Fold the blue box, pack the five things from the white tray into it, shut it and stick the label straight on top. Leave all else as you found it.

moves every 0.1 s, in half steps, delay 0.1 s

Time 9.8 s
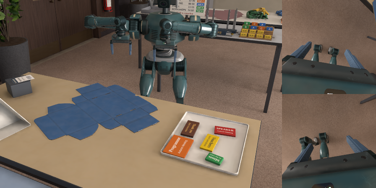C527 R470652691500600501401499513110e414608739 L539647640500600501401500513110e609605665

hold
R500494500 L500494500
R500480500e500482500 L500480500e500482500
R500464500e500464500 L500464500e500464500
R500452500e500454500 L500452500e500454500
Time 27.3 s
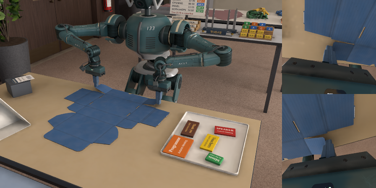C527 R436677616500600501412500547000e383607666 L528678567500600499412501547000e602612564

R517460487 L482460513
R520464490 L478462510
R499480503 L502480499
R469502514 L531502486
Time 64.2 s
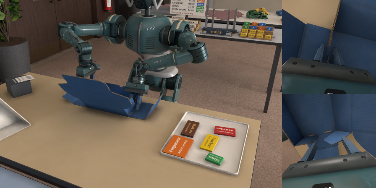C527 R435660572500600499461499408079e397598636 L495680552486588455408505538030e570605553

R519516533
R519520533
R515518527506500498500
R509514518507500497500
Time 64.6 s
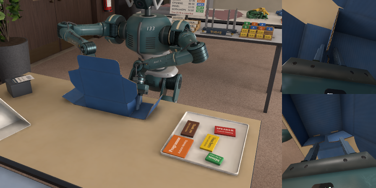C527 R439662579499600499461499408068e395599639 L495680552486588455408505538030e570605553

R504514509507500497500
R502516506507500497493
R501518502
R500520500 L503508501499500503500
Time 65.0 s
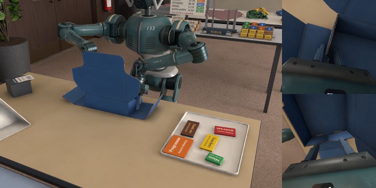C527 R440663580501600502461502408063e395600639 L496680552486588455408505538030e570605553

L501498502500502506500e513496501
L501484504505504507500e519488504
L504454505515502501500e526466505
L506424510527500492500
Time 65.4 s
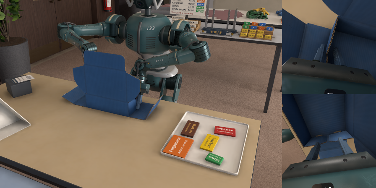C527 R440663580500600501461501408061e395600639 L496677553483589459408501539030e572604554

L504408511534500487500
L510410509534502487496
L533434496530504499500
L559462480527504513500
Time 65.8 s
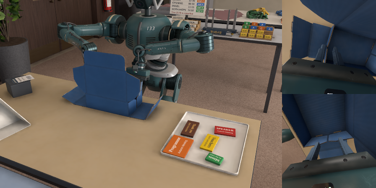C527 R440663580501600501461501408061e395600639 L498659555490597480408498540026e576594555

L574482469525502520500
L573490468523502521500
L575496467523504521500e596522549
L575504467525504520500
